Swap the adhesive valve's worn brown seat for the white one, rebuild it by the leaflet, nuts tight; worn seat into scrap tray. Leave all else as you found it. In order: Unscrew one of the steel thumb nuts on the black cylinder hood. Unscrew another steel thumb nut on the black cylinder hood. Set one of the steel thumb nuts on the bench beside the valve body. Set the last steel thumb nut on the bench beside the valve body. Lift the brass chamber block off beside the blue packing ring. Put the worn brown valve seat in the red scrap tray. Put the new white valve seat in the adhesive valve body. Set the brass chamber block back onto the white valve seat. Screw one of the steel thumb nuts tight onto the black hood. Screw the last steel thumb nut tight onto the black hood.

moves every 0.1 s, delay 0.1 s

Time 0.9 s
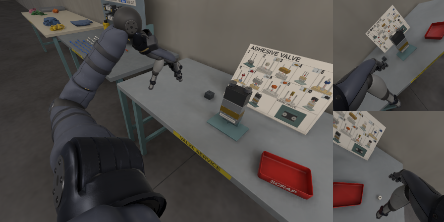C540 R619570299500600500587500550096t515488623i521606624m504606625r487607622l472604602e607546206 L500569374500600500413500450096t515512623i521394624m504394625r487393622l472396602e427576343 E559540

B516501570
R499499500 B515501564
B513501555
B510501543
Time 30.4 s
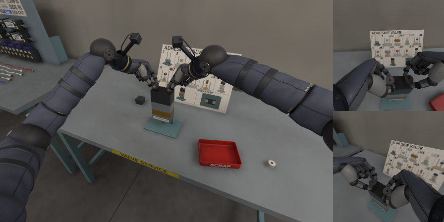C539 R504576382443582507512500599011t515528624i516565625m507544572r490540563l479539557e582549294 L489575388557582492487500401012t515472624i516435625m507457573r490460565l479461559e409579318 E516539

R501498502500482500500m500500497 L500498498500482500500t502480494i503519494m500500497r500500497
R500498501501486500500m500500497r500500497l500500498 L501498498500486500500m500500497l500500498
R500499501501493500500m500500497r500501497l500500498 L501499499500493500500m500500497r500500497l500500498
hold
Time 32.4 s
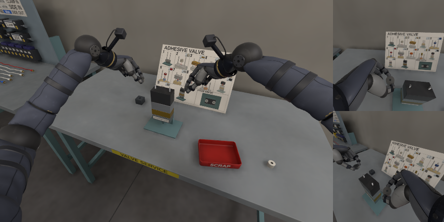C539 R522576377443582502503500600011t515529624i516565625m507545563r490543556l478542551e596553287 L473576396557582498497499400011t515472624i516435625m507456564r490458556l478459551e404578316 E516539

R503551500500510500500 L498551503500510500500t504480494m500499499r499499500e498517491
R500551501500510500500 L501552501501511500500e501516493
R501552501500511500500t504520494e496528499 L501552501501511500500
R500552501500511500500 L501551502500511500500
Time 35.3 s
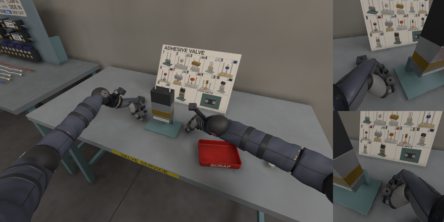C539 R524626378448582523540500592016t516526625i516568625m507545563r490543556l478542551e594579284 L471626398553582477460500408016t516474624i516432625m507455563r490457556l478459551e412594312 E516539

R490461499503500507500t499479500i499522500m500498507r500499504l501498505 L508460494497500493500t499521500i499479500m500500506l501502505
R480462500503500508500t499477500i499523500m500499507r500497505 L515461489497500492500t499523500i499477500m500500506r500501507l501501504
R472468500503500508500m500500506r500498505 L521467486497500492500m500500506
R474476500503499507500r500499504l500500502 L520477487497501494500m500501505r500501504l500500502
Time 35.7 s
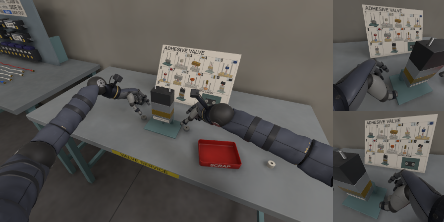C539 R520610378441576526540500592047t515505625i515591626m507543570r490542560l479539555e595574285 L475610396560576474460500408048t515495625i515410626m507455569r490459561l478461555e410591313 E516539

R481485501502500505500m500500502r500501503 L515484490498501495500r500500502
R490492501r500500502l500500502 L510491494499500497500t500501500r500500502l500500502
R496496500m500500501r500500502 L504496497
Rl500500502 L501499499l501500502
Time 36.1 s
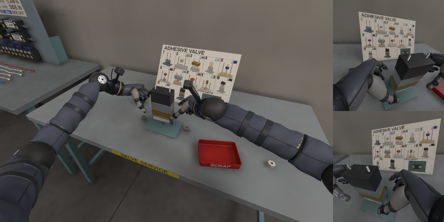C539 R511602379436571528540500592058t515497625i515597626m507543574r490541565l478539558e591574287 L482602391565571472460500408059t515503624i515403626m507456574r490459565l478461557e410592313 E516539

R499500500
hold
Rl501500500 Ll500500501
hold
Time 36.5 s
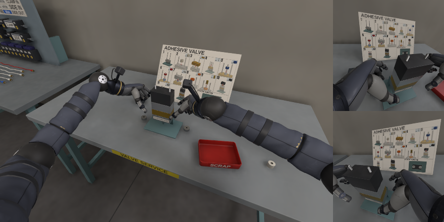C539 R511602379435571528540500592059t515497625i515597626m507543574r490541566l478539559e591573287 L482602391565571472460500408059t515504624i515403626m507456574r490459566l479461559e410592313 E516539

hold
R489507504t500507500i500492500 L511507495t500491500i500507500
R479513508500499501500t500511500i500489500 L521514491t500488500i500511500e502507497
R479513508t500510500i500489500 L520514491499500500500t500488500i500510500
R487507506t500509500i500489500 L512507494t500489500i500510500
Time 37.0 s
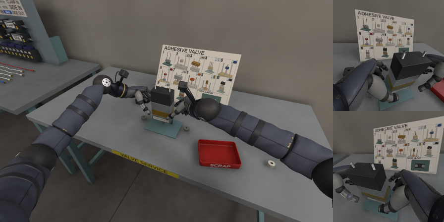C539 R506605380435571528539500592049t515503625i515590626m507543574r490541566l479539559e587575289 L487605389565571472460500408049t515496625i515410626m507456574r490459566l478461559e410593312 E516539

R494503502t500510500i500489500 L507502496t500489500i500510500
Rt500509500i500489500 Lt500490500i500511500
Rt500509500i500488500 L500500500t500491500i500512500
Rt500508500i500499500 Lt500491500i500513500
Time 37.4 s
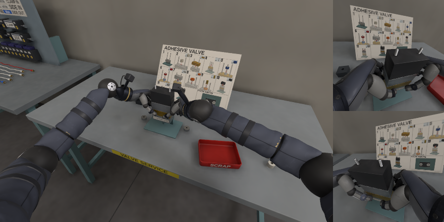C539 R502607382435570528539500592031t515515625i515577626m507543574r490541566l479539559e583576290 L490607387565571471460500408029t515483625i515423626m507456574r490459566l478461559e411595312 E516539

Rt500510499i500501499 Lt500498499i501506499
Rt501507498i501487497m500500499r500500499 Lt501487497i502515496m500500498r500500497l501500498
Rt502515496i503475494m500500497r500500497l500500498 Lt502477494i504525492m500500497
Rt502523494i504467491 Lt502475494i504528492m500500497r500500497l501500497
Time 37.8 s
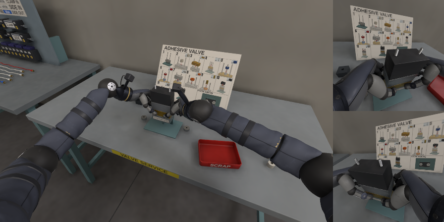C539 R502607382435570528539500592025t515520625i515577625m507543574r490541566l479539559e583576290 L490607387565571471460500408026t515482624i515425626m507456573r490459566l479461559e411594312 E516539

Rt502525493i504470491m500500497r500500497l501500497 Lt501472493i503529492m500500497r500500497
Rt502526493m500500497r500500497 Lm500500497l501500498
R500497498t502527493m500500497l501501498 L500497499i503528491m500500497r500500497l500500498
R500487499m500500497r500500497l500500498 L499487500m500500497r500500497l500500498
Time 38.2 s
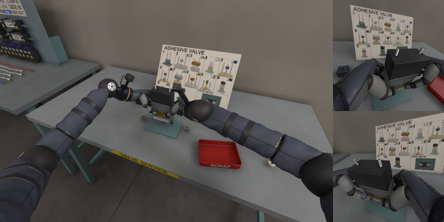C539 R502607382435570528539500592025t515518624i515573625m507543570r490541562l479539556e583576290 L490607387565570471460499408025t515481624i515426626m507456569r490460562l479461556e411594312 E516539

R500473499 L499473500
R500454498501500500500m500500497r500500497l500500498 L499455500t503472492m500500497r500499497l500499498
R501443496 L499443498
R501438496t505527493i505472492m500500497r500501498l500501498 L499440498
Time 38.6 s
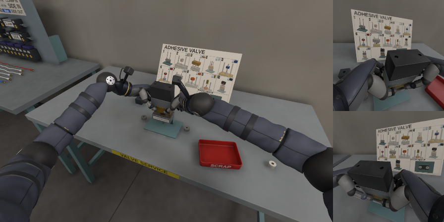C539 R502599381435571528540501592025t513518624i514573625m507544567r490540559l479539554e584571290 L490599387564571471460498408025t514482625i516427626m507456566r490460559l479460554e411591312 E516539

R501442497 L499443499m500499498r500499498l500499498
R501446498 L498445500
R500451496m500501499r499501499l500501499 L498449497
R497463486 L495459487i502527492r500498499l500499500
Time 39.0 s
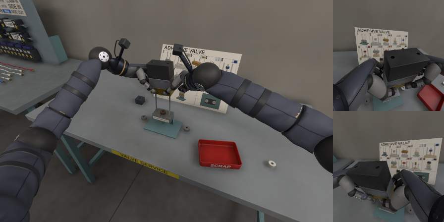C539 R502576382435571528540500592025t514518624i515573626m507544564r490541557l479540552e584558292 L490577387564571471460499408026t515482624i516427626m507455563r490458556l478459551e412581318 E516539

R493476475 L490470477
R488489466m500501499r500501499l500501499 L486485468
R485497460 L483497462t504472493e467505478
R484504458 L481503460
